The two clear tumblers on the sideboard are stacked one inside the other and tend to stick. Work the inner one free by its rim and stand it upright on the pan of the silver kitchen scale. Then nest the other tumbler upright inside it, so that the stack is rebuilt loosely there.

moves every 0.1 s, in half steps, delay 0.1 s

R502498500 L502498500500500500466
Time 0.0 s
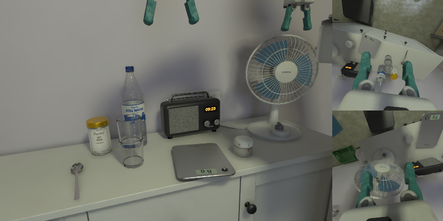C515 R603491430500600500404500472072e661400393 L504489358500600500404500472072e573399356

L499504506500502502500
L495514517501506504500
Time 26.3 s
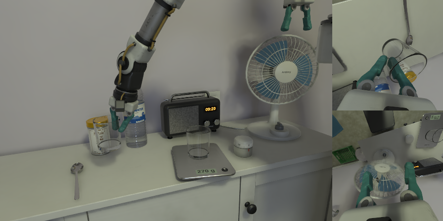C515 R603491430500600500404500472072e661400393 L463555403470595507408469522003e529449377

L609464516
L615474517
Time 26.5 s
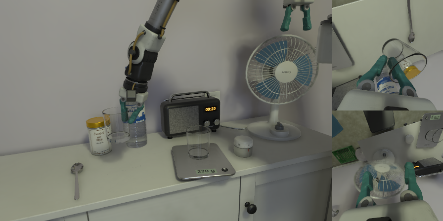C515 R603491430501600500404500472072e661400393 L471550404469595507408469522003e533439380

L615476517
L615478517
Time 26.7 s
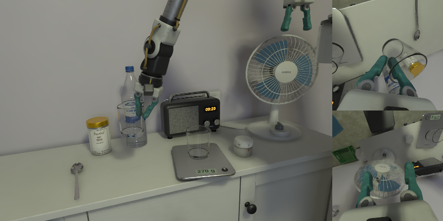C515 R603491430500600500404500472072e661400393 L483547406469595507408469522003e539433384

L615480517498500498500
L615484517
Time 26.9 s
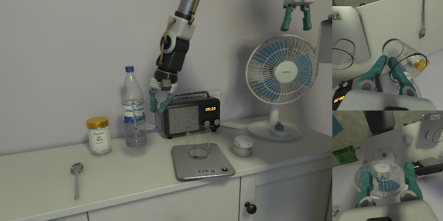C515 R603491430500600500404500472072e661400393 L494545408470595507408469522003e545427388

L618490518
L617494516
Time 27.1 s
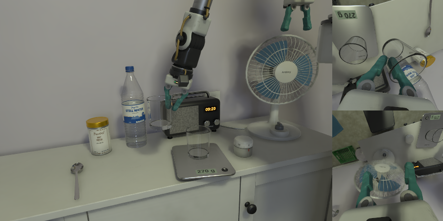C515 R603491430501600500404500472072e661400393 L505544410470595507407469522003e553424392

L613498515
L596502514
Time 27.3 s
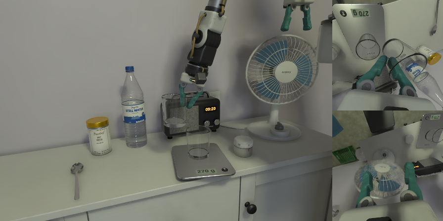C515 R603491430500600500404500472072e661400393 L516543411470595506407470522003e561421397

L575508510
L548514505
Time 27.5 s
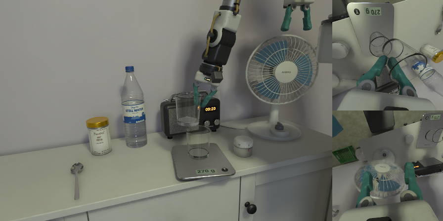C515 R604491430500600500404500472072e661400393 L526544413470595506407469522003e568421401

L523518502
L508512500
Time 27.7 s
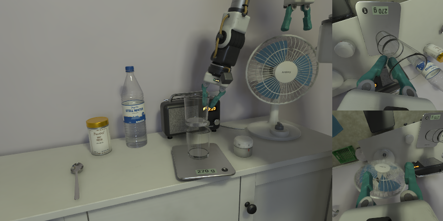C515 R604491430500600500404500472072e661400393 L531545414470595506407470523003e572422403

hold
hold
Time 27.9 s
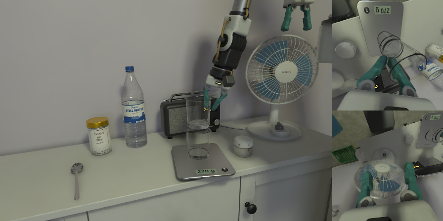C515 R603491430500600500404500472072e661400393 L532547414470595506407470522003e572423404

hold
hold
L502500498500500500500
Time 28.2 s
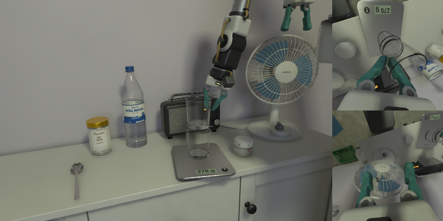C515 R603491430500600500404500472072e661400393 L532547414471595506407470523003e572423404

L500502500502500498500
L500506500
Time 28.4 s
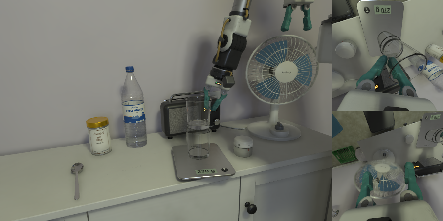C515 R603491430500600500404500472072e661400393 L532547414471595506407470523003e571423404

L500506500502500498500
L502508500
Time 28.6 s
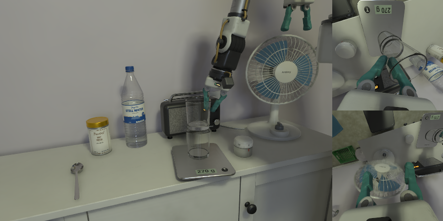C515 R603491430500600500404500472072e661400393 L532548414472596507407471522003e570424404

L504506497
L504506497
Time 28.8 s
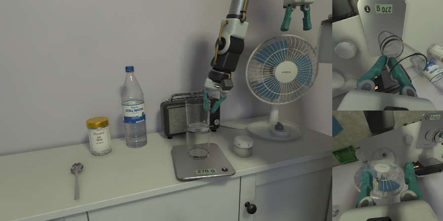C515 R603491430500600500404500472072e661400393 L532549414473596507407472522003e568424404

L504506499
L502506500
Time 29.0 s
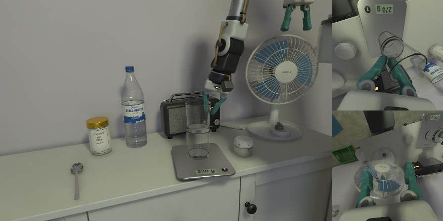C515 R603491430500600500404500472072e661400393 L532550414473596507407472522003e568425405

L502506500
L502506498
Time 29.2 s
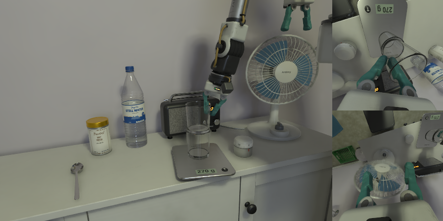C515 R603491430500600500404500472072e661400393 L532551414473596507407472522003e568426405

L502506498
hold
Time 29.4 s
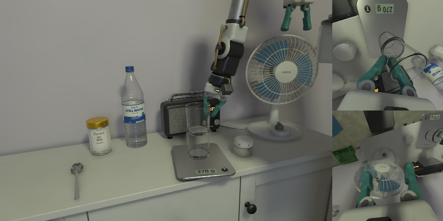C515 R603491430500600500404500472072e661400393 L532552414473596507407472522003e567427406

L504500499
hold
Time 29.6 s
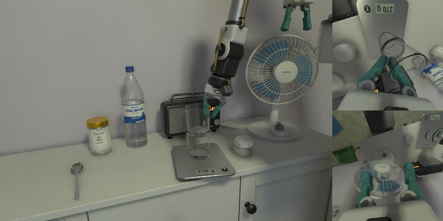C515 R603491430500600500404500472072e661400393 L532553414473596507407472522003e567428406

hold
hold
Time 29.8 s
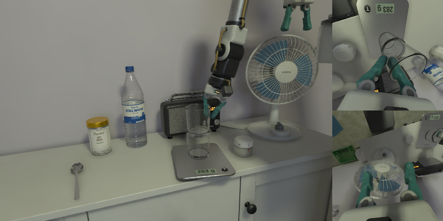C515 R603491430500600500404500472072e661400393 L532553414473596507407472522003e567428406

hold
hold
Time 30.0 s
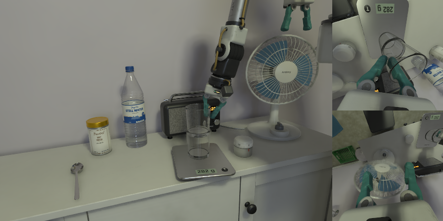C515 R603491430500600500404500472072e661400393 L532553414473596507407472522003e567428406

L502498500
hold
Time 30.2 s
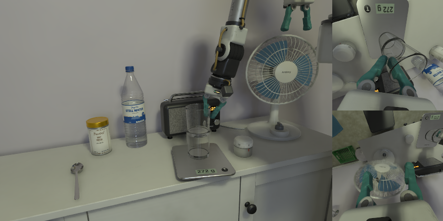C515 R603491430500600500404500472072e661400393 L532553414473596507407472522003e567428406

L504500497
hold
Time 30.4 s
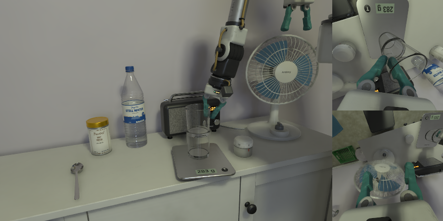C515 R603491430500600500404500472072e661400393 L532554414473596507407472522003e567428406

hold
L502498500
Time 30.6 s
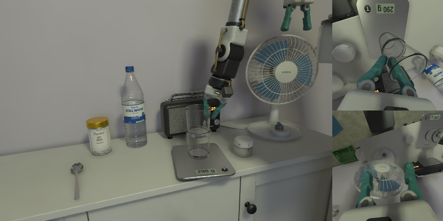C515 R603491430500600500404500472072e661400393 L532554414473596507407472522003e567428407

hold
hold
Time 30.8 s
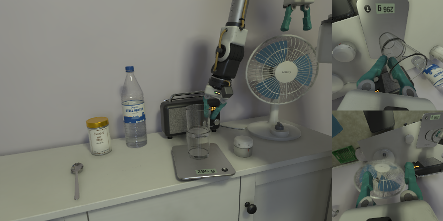C515 R603491430500600500404500472072e661400393 L532554414473596507407472522003e567429407

hold
L502496500500500500532
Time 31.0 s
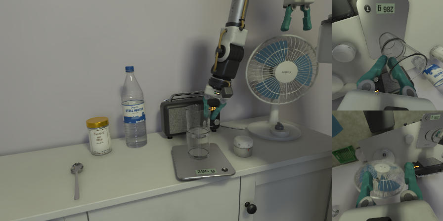C515 R603491430500600500404500472072e661400393 L532554414473596507407472522003e567429407

hold
hold
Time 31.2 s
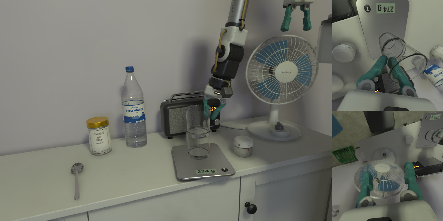C515 R603491430500600500404500472072e661400393 L532554414473596507407472522003e567429407

hold
L504498497
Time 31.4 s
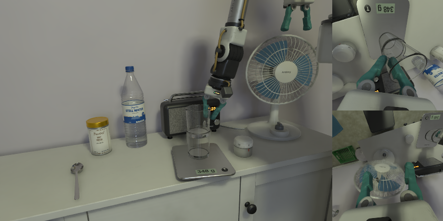C515 R603491430500600500404500472072e661400393 L532554414473596507407472522013e567429407

hold
L502492498
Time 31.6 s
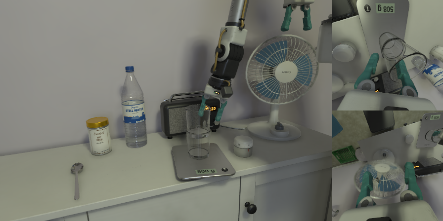C515 R603491430500600500404500472072e661400393 L532554414473596507407472522038e567429407

L502476498
L502456498
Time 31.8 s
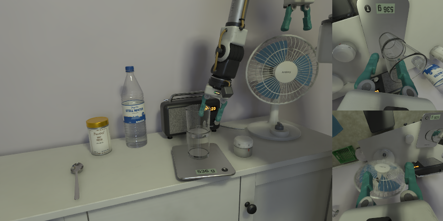C515 R603491430500600500404500472072e661400393 L532554414473596507407472522038e567428406

L504438497
L506426501
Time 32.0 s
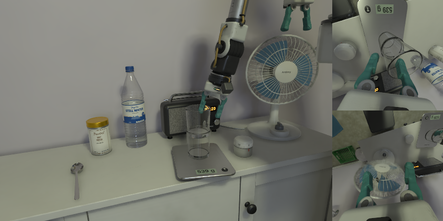C515 R603491430500600500404500472072e661400393 L532550414473596507407472522038e568425404

L512422508
L520428519
